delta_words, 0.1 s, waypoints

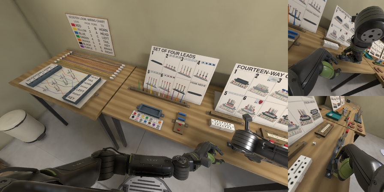R 481 593 186, 12 94 33, 93 1 -38, 5, tips 17 32 107, 18 62 108, 6 43 74, -10 40 66, -21 39 59. L 344 571 136, 89 38 -25, -27 1 -96, 7, tips 15 -31 124, 15 -62 126, 7 -44 74, -10 -41 66, -21 -39 60. Base. Head 6 49. Camera 1427, 0 75 66, 100 0 0

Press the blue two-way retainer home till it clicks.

R right 11 up 12 near 41 cw 1 open 1t500499499i500499500m500500500r500500500l500500499 L up 1 open 1t500500500i500499500m500500500r500500500l500500499 B500501500
